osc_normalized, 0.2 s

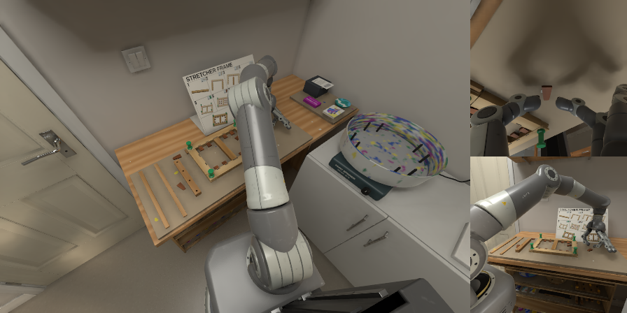R 636 -261 45, -28 4 -96, -46 -88 10, 24, tips 0 -25 158, 30 122 159, 0 22 160, -30 125 157. Camera 11 130 690, 59 -22 -78, -35 -94 0

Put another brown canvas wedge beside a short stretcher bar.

[0.001, 0.002, -0.027, 0.000, -0.001, 0.018, 0.68, 0.000, 0.000, 0.000, 0.000, 0.000, 0.000, 0.000, 0.000, 0.000, 0.000, 0.000, 0.000]
